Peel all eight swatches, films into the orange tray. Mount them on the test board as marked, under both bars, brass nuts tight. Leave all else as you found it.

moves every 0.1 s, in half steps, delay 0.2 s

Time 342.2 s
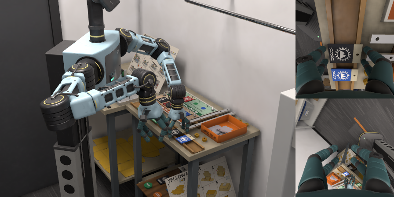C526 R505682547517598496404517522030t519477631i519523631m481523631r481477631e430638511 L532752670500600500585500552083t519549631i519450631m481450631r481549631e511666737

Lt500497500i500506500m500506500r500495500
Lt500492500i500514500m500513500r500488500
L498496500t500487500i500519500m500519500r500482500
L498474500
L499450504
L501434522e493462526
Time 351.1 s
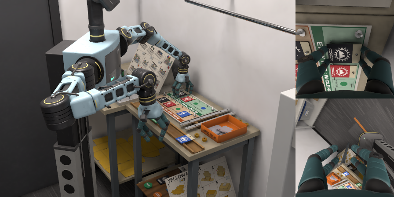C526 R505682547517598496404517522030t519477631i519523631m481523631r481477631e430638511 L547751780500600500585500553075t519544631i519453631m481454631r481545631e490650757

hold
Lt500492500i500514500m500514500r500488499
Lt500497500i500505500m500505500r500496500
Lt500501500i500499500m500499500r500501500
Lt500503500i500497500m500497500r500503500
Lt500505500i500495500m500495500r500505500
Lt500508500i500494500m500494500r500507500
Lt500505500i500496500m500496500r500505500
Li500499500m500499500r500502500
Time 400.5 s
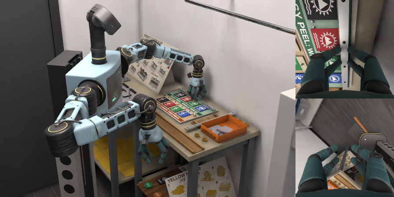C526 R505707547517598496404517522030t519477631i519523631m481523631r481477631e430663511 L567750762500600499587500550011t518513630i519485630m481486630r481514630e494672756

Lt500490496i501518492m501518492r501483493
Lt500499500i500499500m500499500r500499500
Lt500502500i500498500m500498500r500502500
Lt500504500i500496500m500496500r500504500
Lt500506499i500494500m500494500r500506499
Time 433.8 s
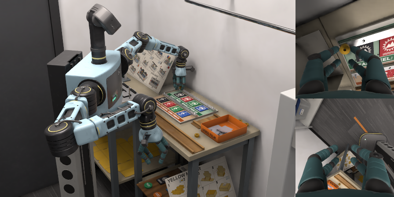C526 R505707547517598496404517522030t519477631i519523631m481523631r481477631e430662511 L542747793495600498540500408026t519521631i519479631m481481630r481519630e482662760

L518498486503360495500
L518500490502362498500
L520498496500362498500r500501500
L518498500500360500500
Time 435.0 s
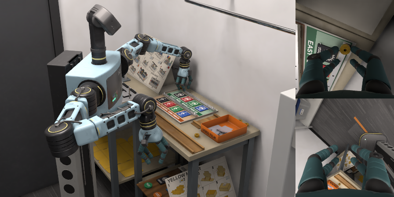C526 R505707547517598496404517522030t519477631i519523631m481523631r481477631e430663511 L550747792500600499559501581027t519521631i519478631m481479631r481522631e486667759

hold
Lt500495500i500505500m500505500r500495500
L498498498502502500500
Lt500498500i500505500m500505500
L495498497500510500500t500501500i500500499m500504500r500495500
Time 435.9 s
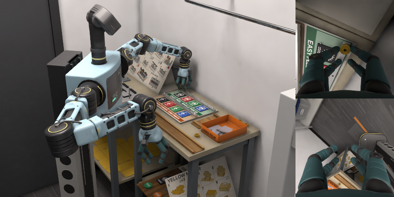C526 R505707547517598496404517522030t519477631i519523631m481523631r481477631e430663511 L550747792500600500569500573021t519519631i519482631m481488630r481513630e485665760

L474498493500646500500t500483494i500524490r500488494
L473496498500648500500i500524489m500512494
L474496503498648500500
L475496507496648503500t499483493
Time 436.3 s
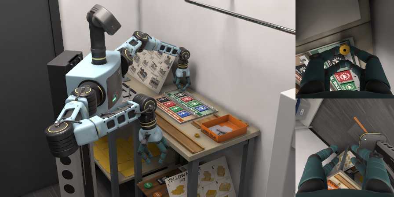C526 R505707547517598496404517522030t519477631i519523631m481523631r481477631e430663511 L547747790500600500600500501018t519517631i519483630m481495627r481506627e482661760

L478496513495648505500
L483496516494648509500
L488494519492648512500
L492494520495648513500
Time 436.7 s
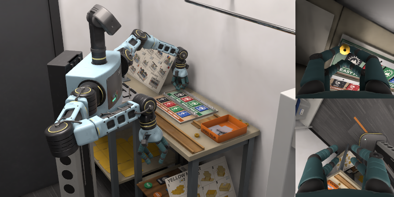C526 R505707547517598496404517522030t519477631i519523631m481523631r481477631e430663511 L544747792499600499575500434018t519517631i519483630m481495627r481506627e481661761

L496496521498648509500
L500496520501648504500
L504496520502648500500
L506496517500640498500
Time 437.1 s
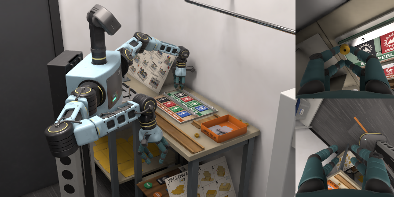C526 R505707547517598496404517522030t519477631i519523631m481523631r481477631e430663511 L542747795491600500500500400017t518517631i519483630m481495627r481506627e484665760

L504496511500600500500
L501496506500556500500
hold
hold
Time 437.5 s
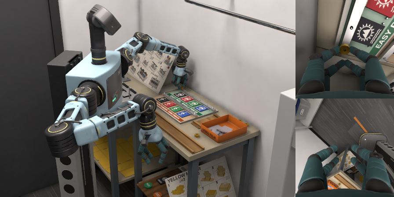C526 R505707547517598496404517522030t519477631i519523631m481523631r481477631e430663511 L543747798494600506427500432017t518517631i519483631m481495627r481506627e484664760

hold
hold
L496496499500498500500t500492497i500513495m500506497r500494497
L496496499500494500500t500499500i500499500m500501500r500501500
L495498497500476500500t500502500i500498500m500498500r500502500
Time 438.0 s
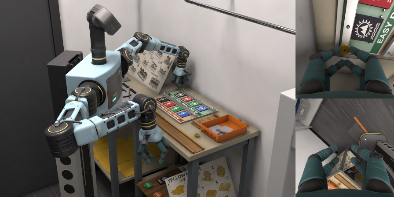C526 R505707547517598496404517522030t519477631i519523631m481523631r481477631e430663511 L544747798494600507423500436017t518517631i519483631m481495627r481506627e484664760

L492498493500450500500t500504500i500496500m500496500r500504500
L491498488500416498500m500496500
L490498484500388498500
L490498482500372500500i500501500m500493502r500506502
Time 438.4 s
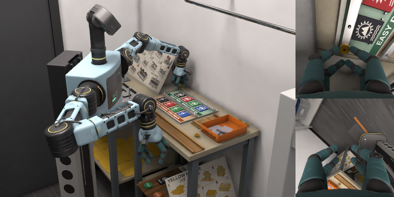C526 R505707547517598496404517522030t519477631i519523631m481523631r481477631e430663511 L543747798493600506435500424025t518520631i519479631m481492627r481509627e484664760

L494498479500364500500i500501500m500491503r500508503
L497500478501362496500m500491503r500508503
L499500478502360491500m500493502r500506502
L504500479505360487500i500499500r500504501
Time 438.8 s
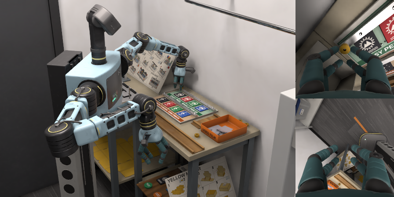C526 R505707547517598496404517522030t519477631i519523631m481523631r481477631e431663511 L542747795492600501491500400026t518521631i519479631m481486629r481514629e484664760

L506500480508360488500m500497501r500503501
L512500481506362491500
L515498485503362495500
L518498490502362498500
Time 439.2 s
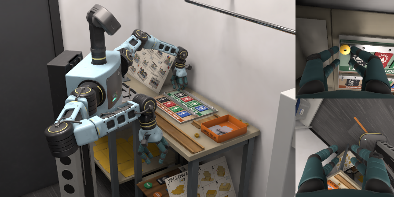C526 R505707547517598496404517522030t519477631i519523631m481523631r481477631e431663511 L543747792499600499573501431027t518521631i519478631m481479631r481520631e482660760

L520498496500360500500
L520498500500360500500
L519498504500360500500
L518498506500360500500
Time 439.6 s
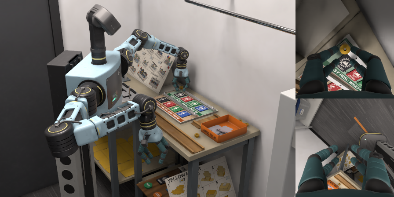C526 R505707547517598496404517522030t519477631i519523631m481523631r481477631e431663511 L546747790500600500600500493027t518521631i519478631m481479631r481521631e483661760

L516498509502368500500
L510498508502406500500
L503500505502448500500
L500498502
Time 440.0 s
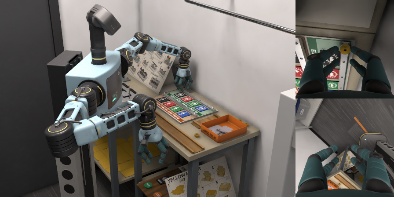C526 R505707547517598496404517522030t519477631i519523631m481523631r481477631e430663511 L550747792500600500569500572027t518521631i519478631m481479631r481521631e486666759

hold
hold
hold
Lt500496500i500505500m500505500r500495500
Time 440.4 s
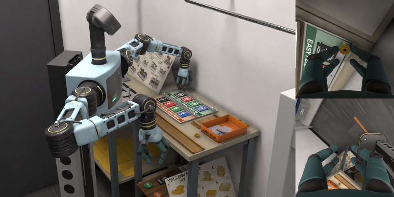C526 R505707547517598496404517522030t519477631i519523631m481523631r481477631e430663511 L550747792500600500558500582027t518521631i519478631m481479631r481521631e486666759

L498498498500502500500
Lt500496500m500506500r500495500
L495498497500510500500t500498499i500503499m500504499r500497499
L491498494500548500500t500492497i500513495m500512495r500489495
L485498489500594500500t500486494i500521491m500519491r500481491
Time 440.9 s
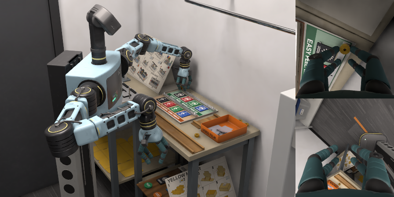C526 R505707547517598496404517522030t519477631i519523631m481523631r481477631e430663511 L550747792500600500559500581022t518519631i519481631m481485631r481516631e486666759

L479498488500628500500t500484493i500523489m500519490r500480490
L477498488500642500500t500484494i500523490r500486493
L474496493498646500500m500512494r500488494
L473496498498648500500
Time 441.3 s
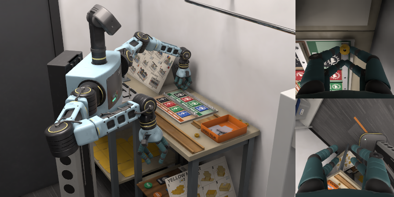C526 R505707547517598496404517522030t519477631i519523631m481523631r481477631e430663511 L548747791500600500595500532018t519517630i519483630m481495627r481506627e484663760

L474496503498648500500
L475496509498648500500
L478496513495648505500
L483494516494648509500
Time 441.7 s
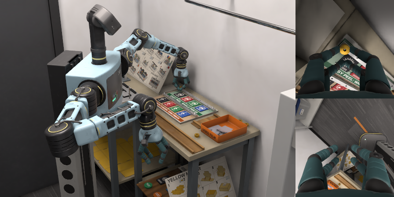C526 R505707547517598496404517522030t519477631i519523631m481523631r481477631e430663511 L545747791500600500592500460018t519517630i519483630m481495627r481506627e482660760

L488494519493648514500
L492494520495648513500
L496496521498648509500
L500496520500648502500
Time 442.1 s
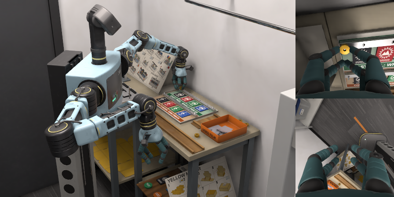C526 R505707547517598496404517522030t519477631i519523631m481523631r481477631e430663511 L542747794492600498521500402018t519517630i519483630m481495627r481506627e484663760

L504496520500648500500
L508496517500640498500
L506496511500600500500
L503496505502556500500
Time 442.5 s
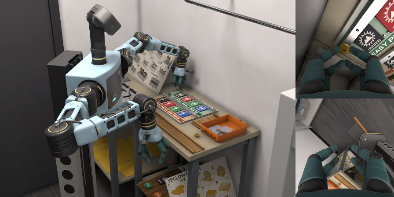C526 R505707547517598496404517522030t519477631i519523631m481523631r481477631e430663511 L543747797492600504450500414018t519517630i519483630m481495627r481506627e484664760

hold
hold
hold
hold
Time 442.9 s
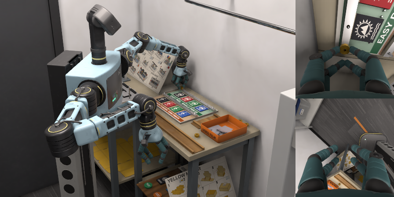C526 R505707547517598496404517522030t519477631i519523631m481523631r481477631e430663511 L544747798494600507424500435018t519517630i519483630m481495627r481506627e484664760

Lt500492497i500512495m500506497r500494497
L496496499498494498500t500499500i500499500m500501500r500501500
L493496497500476498500t500502500i500498500m500498500r500502500
L492498493500450500500t500503500i500497500m500496500r500503500
L491498488500416500500m500497500
L490498484500390500500
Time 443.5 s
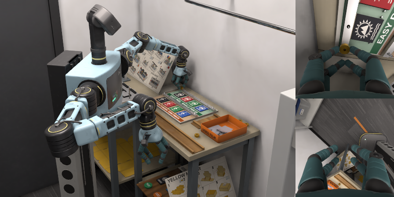C526 R505707547517598496404517522030t519477631i519523631m481523631r481477631e430663511 L543746798494600507428500430023t519519631i519480631m481493627r481508627e484663760

L492498481500372500500
L494498479500364500500m500493502r500507502
L497500478501362494500m500490503r500509503
L499500478502360489500m500490503r500509503
